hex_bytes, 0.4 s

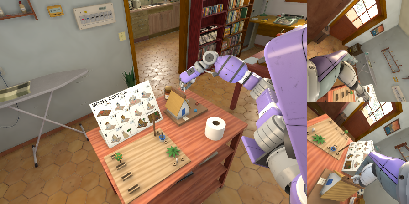R 141 544 822, -13 94 33, -95 -2 -32, 1, tips 15 35 124, 16 57 125, 7 45 63, -10 43 56. L -97 328 73, -23 5 97, 92 -31 23, 96, tips 15 12 123, 21 -106 124, 4 -106 125, -13 -107 122. Base. Camera 1597, -4 61 79, 100 7 0

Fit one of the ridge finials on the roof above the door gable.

8167F784B7F581181BFFF800800800800800800800800800800800800800800800800800800000800800800800800800800800800800800800800800800
